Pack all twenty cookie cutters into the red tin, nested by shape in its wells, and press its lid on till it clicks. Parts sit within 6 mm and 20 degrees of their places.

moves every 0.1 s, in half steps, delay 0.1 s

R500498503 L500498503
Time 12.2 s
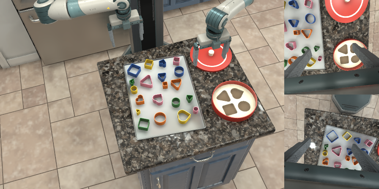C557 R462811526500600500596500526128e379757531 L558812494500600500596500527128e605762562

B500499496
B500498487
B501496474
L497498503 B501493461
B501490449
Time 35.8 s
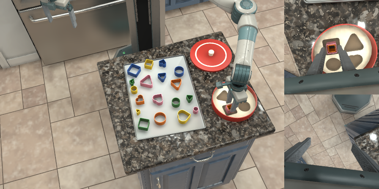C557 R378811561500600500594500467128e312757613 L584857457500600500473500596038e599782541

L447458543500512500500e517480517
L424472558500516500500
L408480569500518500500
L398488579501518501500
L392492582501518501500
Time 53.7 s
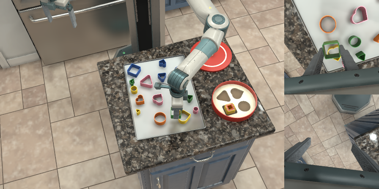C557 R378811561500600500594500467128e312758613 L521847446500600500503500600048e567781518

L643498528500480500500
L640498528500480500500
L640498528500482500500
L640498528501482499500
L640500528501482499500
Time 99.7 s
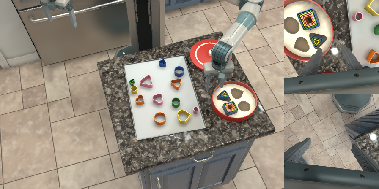C557 R378811561500600500594500467128e312758613 L563847481500600500400500492059e609780553

L379496547501534501500e470506462
L379500547501534501500e464506457
L379506547501534501500e460506452
L382516547501534501500
L395526542500530500500
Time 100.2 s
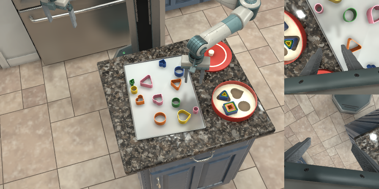C557 R378811561500600500594500467128e312758613 L539848490500600500401500516059e603782545

L410536535500528500500
L434538528500522500500
L454534519501516501500
L475522512
hold
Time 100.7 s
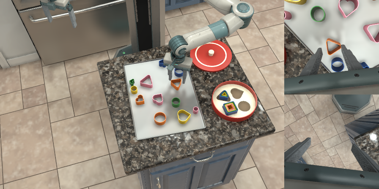C557 R378811561500600500594500467128e313758613 L521854496501600500406501534059e595785538

hold
hold
L500498503
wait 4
L503498503
hold
hold
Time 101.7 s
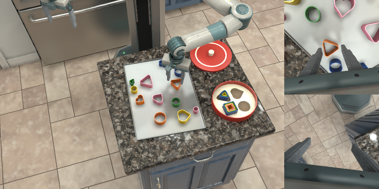C557 R378811561500600500594500467128e313758613 L520856497500600501407500535059e594786537

hold
hold
L499506501500502500500e493498496
L499516501e493500496
L500524503e494504497
L500528503e494510497
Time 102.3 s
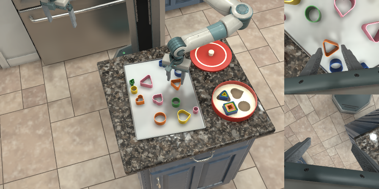C557 R378811561500600500594500467128e312757613 L520857497500600501407500536059e594786537

L500522503e494510497
L500516500e499504499
Le499504499
hold
hold
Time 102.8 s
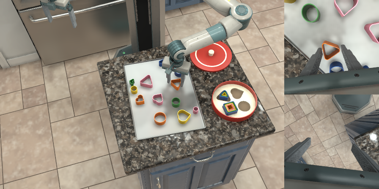C557 R378811561500600500594500467128e312757613 L520861497500600501407500536059e594787537

L500498503499500499490
hold
hold
hold
L500500503500500500494
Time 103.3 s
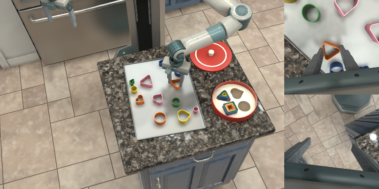C557 R378811561500600500594500467128e312757613 L520862497501600500407501536050e594787537

hold
L500498503
L500494503
L500484503
L500454503
L501426501
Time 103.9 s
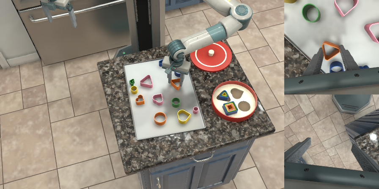C557 R378811561500600500594500467128e312757613 L520861497501600500407501536049e594787537

L511422497500494500500
L525438494500488500500
L548460485500480500500
L568474476500474500500
L592484469500470500500
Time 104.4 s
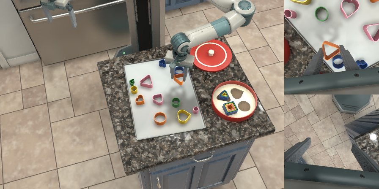C557 R378811561500600500594500467128e312757613 L524849495500600500405500531049e597783539

L606488463500468500500
L615494462500466500500
L618496459499466499500
L618498459499466499500
L618498459499466499500
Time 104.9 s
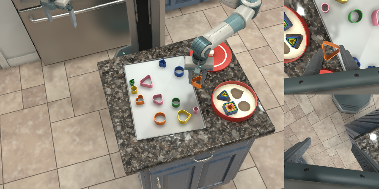C557 R378811561500600500594500467128e312757613 L545847488500600501400500509049e605781548

L618500459499466499500e522488527
L617504460499468499500
L606510463499470499500
L590516470499472499500
L566516478499478499500
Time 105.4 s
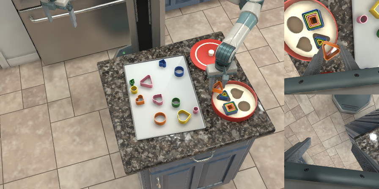C557 R378811561500600500594500467128e312757613 L569848479499600501401500485049e609779554

L545514485499484499500
L524508493499490499500
hold
L503498503
hold
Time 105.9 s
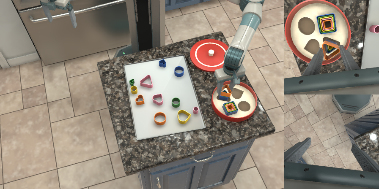C557 R378811561500600500594500467128e312757613 L578851475500600500403500474049e610779554

hold
hold
hold
hold
L496496501
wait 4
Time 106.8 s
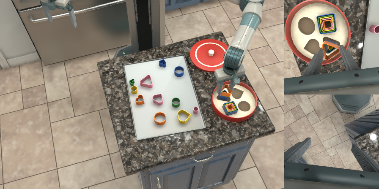C557 R378811561500600500594500467128e312757613 L578851475500600500404500474049e610779554

L497506503
L497516503
L499528501
L499536501
L500540503
L500540503
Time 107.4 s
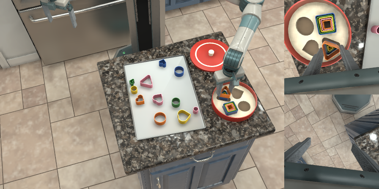C557 R378811561500600500594500467128e312757613 L578854475500600500404500474049e610781554

L499532501
L497522503
L497512503
hold
hold
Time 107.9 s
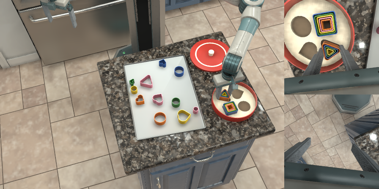C557 R378811561500600500594500467128e312757613 L578861475500600500404500474049e609782554

hold
L499498501
hold
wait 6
L500498503500500500510
L500498503500500500506
